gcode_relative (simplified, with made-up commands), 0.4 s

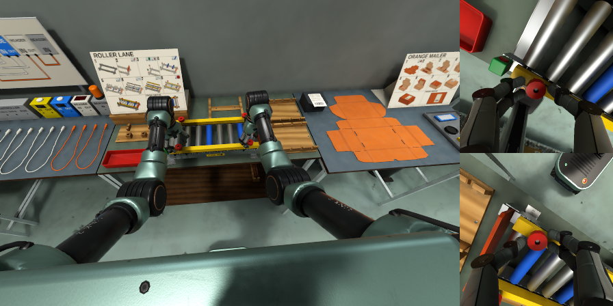R 606 -141 99, 0 0 -100, -59 81 0, 35, tips 0 -26 145, 12 26 147, -12 26 147. L 605 196 99, 0 0 -100, 48 -88 0, 35, tips 0 26 145, 12 -25 147, -12 -25 147. Base. Camera 126 -6 731, 55 -5 -83, -8 -100 0

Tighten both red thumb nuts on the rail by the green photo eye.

T1 G91 G1 X0.8 Y1.3 Z0.0 A0.1 B0.2 C41.2 S34.6
T2 G91 G1 X0.4 Y0.2 Z0.2 A0.0 B0.1 C41.3 S34.7
